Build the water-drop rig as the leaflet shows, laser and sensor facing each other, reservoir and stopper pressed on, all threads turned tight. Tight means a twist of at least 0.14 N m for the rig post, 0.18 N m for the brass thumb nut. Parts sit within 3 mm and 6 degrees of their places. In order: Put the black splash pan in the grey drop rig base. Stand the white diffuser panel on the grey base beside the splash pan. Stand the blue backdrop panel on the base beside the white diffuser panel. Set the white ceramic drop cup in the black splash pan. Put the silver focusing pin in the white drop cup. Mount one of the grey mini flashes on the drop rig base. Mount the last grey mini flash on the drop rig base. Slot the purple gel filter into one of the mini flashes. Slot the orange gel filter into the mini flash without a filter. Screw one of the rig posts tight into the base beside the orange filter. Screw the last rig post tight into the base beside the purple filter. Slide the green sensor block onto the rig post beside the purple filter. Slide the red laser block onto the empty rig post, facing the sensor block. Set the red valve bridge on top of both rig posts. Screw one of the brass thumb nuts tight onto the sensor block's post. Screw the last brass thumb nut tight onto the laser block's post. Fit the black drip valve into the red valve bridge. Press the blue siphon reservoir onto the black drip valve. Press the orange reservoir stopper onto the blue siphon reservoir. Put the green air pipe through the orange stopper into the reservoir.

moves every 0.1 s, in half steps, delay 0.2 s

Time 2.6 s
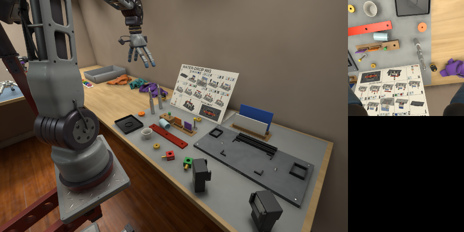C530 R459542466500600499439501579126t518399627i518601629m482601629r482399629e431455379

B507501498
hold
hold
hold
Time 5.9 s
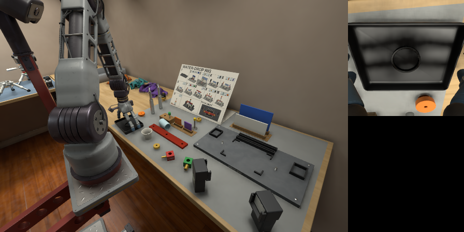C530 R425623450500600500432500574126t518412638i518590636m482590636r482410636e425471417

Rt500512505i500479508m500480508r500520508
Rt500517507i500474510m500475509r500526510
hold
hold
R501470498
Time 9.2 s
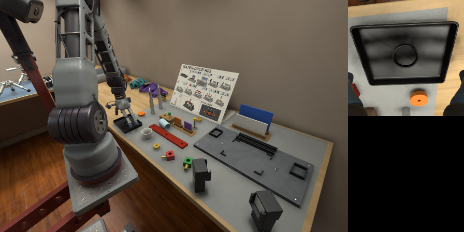C530 R422621452500600499433501574126t518405631i518596633m482595633r482404632e423471415

Rt500510508i500489507m500489507r500511507
Rt500510507i500490507m500496503r500507505
Rt500504503i500494504m500496503r500505503
Rt500503501i500493503m500494503r500506503
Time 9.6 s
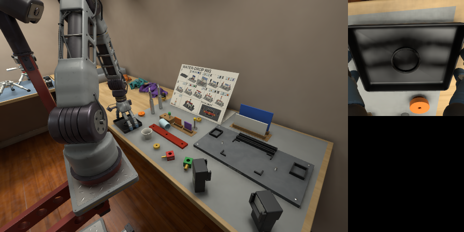C530 R422623452500600499432501574126t518413639i518587638m482587638r482412638e423472417

Rt500512505i500479508m500479509r500520508
Rt500522508i500465511m500465511r500534511
Rt500524509i500462511m500462511r500538511
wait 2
R500492500
R501482498
R500476500
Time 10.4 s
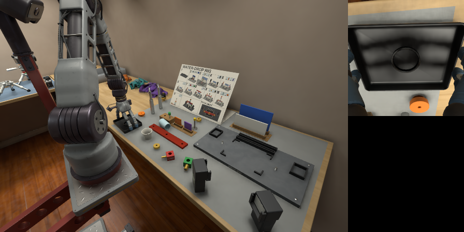C530 R422622452500600499432501574126t518415639i518585640m482585639r482414639e423471416

R500478500
R500486500
hold
hold
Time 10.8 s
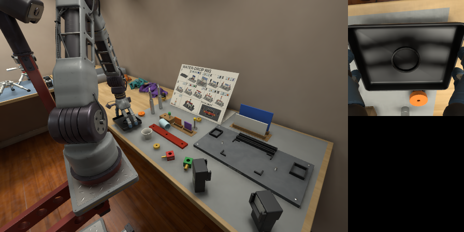C530 R422618452500600499432501574126t518415639i518585640m482585639r482414639e423469413

hold
R500468500
R506438496
R537426480
R574438463
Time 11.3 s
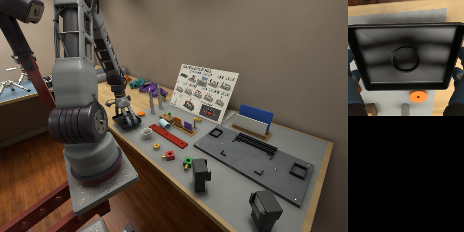C530 R422611452500600499432501574126t518415639i518585640m482585639r482414639e424465407

R605460447
R618486443500498500500
R624500439
R625502437
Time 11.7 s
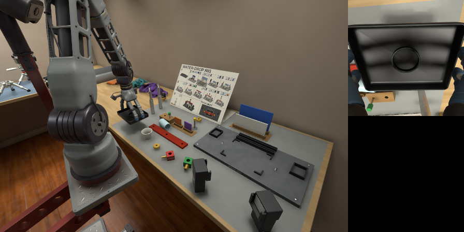C530 R442603442499600500432500573126t518415639i518585640m482585639r482414639e433459393

R626500436
R626500436499498497500
R625500437
R625502437
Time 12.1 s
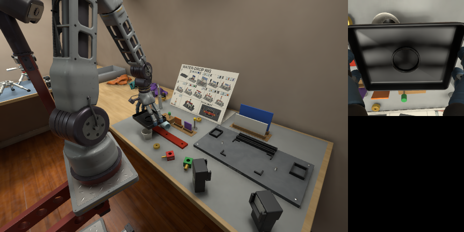C530 R467603429499600500431499573126t518415639i518585640m482585639r482414639e444458387

R625502437499500497500
R626500436
R626500436
R626500436499498497500
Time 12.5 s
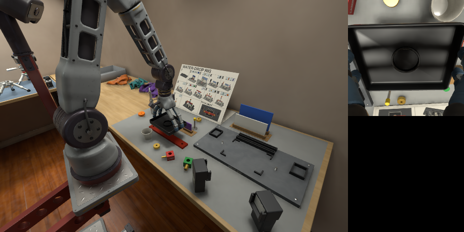C530 R493603416499600500431499572126t518415639i518585640m482585639r482414639e456460382

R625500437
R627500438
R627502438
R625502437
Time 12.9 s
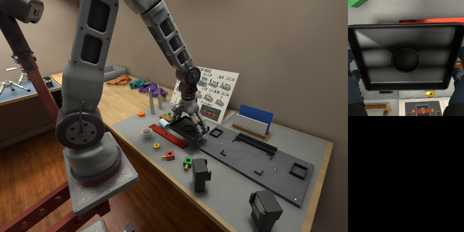C530 R519603403499600501430499572126t518415639i518585640m482585639r482414639e469463377

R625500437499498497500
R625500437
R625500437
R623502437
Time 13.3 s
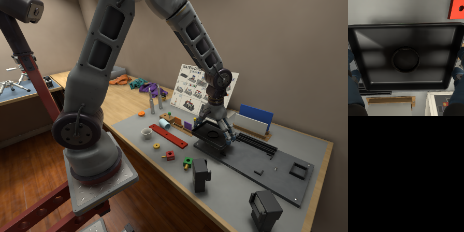C530 R545603390500600501430499571126t518415639i518585640m482585639r482414639e483470371

R617516440t500524508i500463508m500464508r500536509
R605532447498498499500t500487497i500522495m500522495r500478496
R565546468t500480494i500532492m500532492r500468492
R523534489r500469491
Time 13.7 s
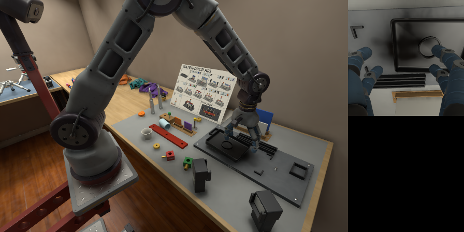C530 R569606377499600501429499571095t518438649i518549651m482550651r482449651e499481366

R502514501i500515494
Rt500497499
R500500500500500500500
Rt500499500
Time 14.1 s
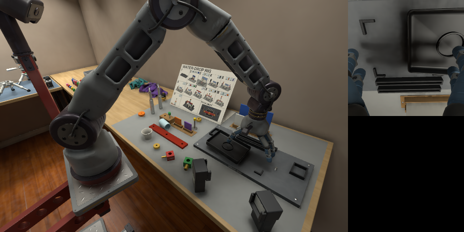C530 R573611376500600500429500571126t518418642i518581642m482581642r482419642e502485365

Rt500501500
hold
R497490501500506500500t500506503i500497502m500498502r500502502
R493472505502518501500i500495503m500497503r500504503
R484462510501540503500m500496503r500505503
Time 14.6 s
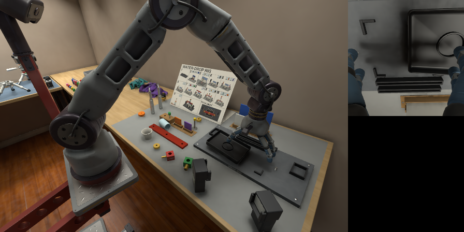C530 R573611376500600500429500571126t518418642i518582642m482581642r482418642e502485365

R474470516502566505500t500505501i500492503m500492503r500508503
R467480521501586507500t500499499i500499501m500498501r500502501
R465486525503594508500t500500499i500496502m500495502r500505502
R465488525501594507500t500498500i500503499m500502499r500498499
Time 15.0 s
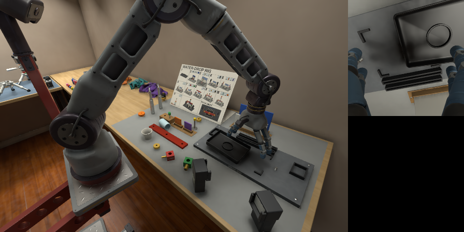C530 R568604378498600501459498591126t518425645i518575646m482576645r482425645e497480366

R463490524500594509500
R463490524499594511500m500502499
R464492522499594511500
R470504521497580510500
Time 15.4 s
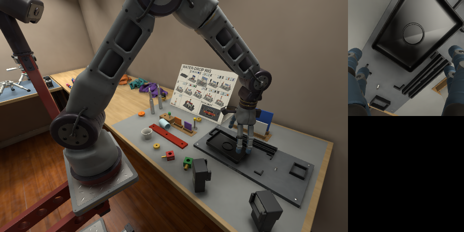C530 R561602384494600504526498597126t518423645i518576645m482576645r482424645e493477368

R479520514499554506500
R489526508498530504500
R496518503499514502500
hold
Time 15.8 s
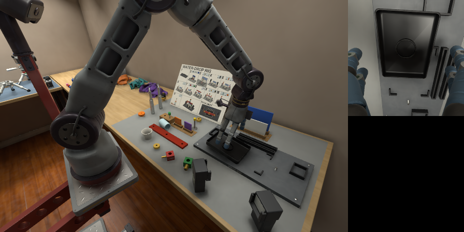C530 R555604387491599506569502572126t518423645i518577645m482577645r482423645e493477369

hold
hold
R501518498502498501500
R501536498
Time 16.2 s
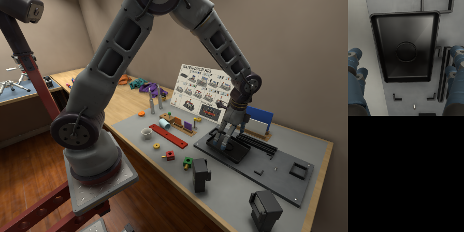C530 R555605388491599506572502570126t518423645i518577645m482577645r482423645e493477369

R503544499502498501500
R502538501t500505501i500498501m500499501
R500526500t500508502i500494502m500495502r500503502
R500512500t500511501i500491502m500492502r500507502
